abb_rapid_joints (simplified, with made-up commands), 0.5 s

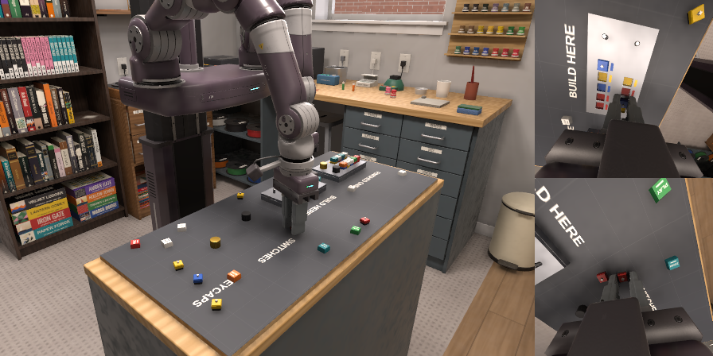R joints 0 55 19 81 -1 25 -71, 501 -189 875, 1 0 -100, 95 -31 1, 22. L joints -32 43 25 100 -1 12 -56, 371 -5 892, 1 0 -100, -100 -1 -1, 14. Torso joints 805. Base. Camera 917 -755 1283, -60 69 -40, 75 66 1
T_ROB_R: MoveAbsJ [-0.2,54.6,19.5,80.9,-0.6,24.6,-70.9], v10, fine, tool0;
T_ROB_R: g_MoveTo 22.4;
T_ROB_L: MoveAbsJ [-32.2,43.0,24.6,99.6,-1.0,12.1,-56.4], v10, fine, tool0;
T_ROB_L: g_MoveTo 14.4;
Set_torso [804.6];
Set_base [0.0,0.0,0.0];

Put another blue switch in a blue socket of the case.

T_ROB_L: MoveAbsJ [-32.1,43.7,24.8,99.1,-1.1,11.7,-56.4], v10, fine, tool0;
T_ROB_L: g_MoveTo 0.0;
Set_base [-0.2,0.2,0.0];
